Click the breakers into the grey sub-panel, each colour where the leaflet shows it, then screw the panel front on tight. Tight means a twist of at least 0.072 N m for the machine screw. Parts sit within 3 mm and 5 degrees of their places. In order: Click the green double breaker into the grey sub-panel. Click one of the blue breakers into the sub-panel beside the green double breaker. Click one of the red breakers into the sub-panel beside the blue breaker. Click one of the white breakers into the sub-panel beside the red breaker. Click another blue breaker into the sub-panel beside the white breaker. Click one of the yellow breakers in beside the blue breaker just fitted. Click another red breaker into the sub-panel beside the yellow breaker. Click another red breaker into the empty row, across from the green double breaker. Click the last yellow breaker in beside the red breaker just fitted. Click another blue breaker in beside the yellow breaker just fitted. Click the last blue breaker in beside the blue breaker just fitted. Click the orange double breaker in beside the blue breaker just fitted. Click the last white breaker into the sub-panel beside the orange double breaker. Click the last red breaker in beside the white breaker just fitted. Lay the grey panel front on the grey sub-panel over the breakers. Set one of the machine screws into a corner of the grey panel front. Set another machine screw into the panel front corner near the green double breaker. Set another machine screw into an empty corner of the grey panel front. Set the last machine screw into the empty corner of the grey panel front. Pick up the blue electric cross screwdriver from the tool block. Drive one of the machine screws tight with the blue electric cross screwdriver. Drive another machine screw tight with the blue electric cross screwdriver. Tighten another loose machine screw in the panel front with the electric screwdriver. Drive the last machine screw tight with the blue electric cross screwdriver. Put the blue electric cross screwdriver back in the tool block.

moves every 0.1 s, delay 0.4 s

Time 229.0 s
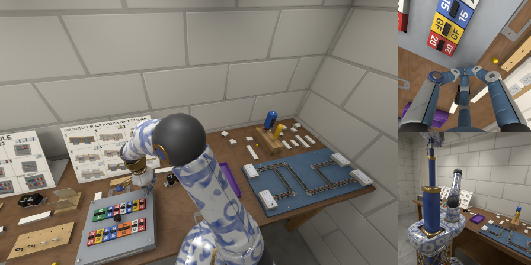C542 R441665336500600500475500597004t500490646i509505646m491505646e491548299

R500501501i492496495m506497497
R500501501
hold
hold
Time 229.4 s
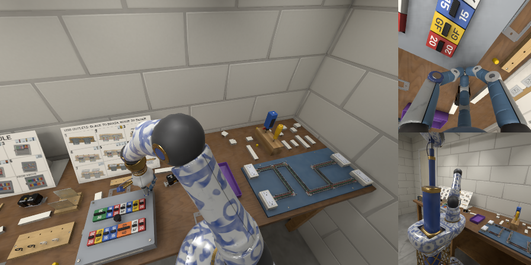C542 R441665336500600500475500597004t500490646i509505646m491505646e491549299

hold
hold
hold
hold
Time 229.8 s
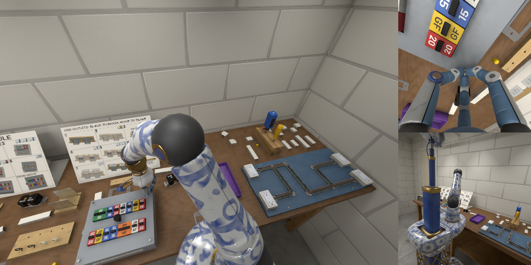C542 R441666336500600500475500597004t500490646i509505646m491505646e491549300

hold
hold
Rt500503498i497498498m504498498
Rt500499500i500500501m501500500
Ri501500500m499501500
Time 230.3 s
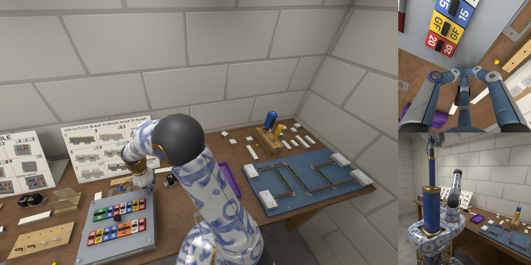C542 R441666336500600500475500597004t500490646i509505646m491505646e491549300

Rt500498500i501501500m498501500
Rt500498500i502501499m498501500
Rt500497500i502501499m497501500
R500499499t500494500i504502500m496503500
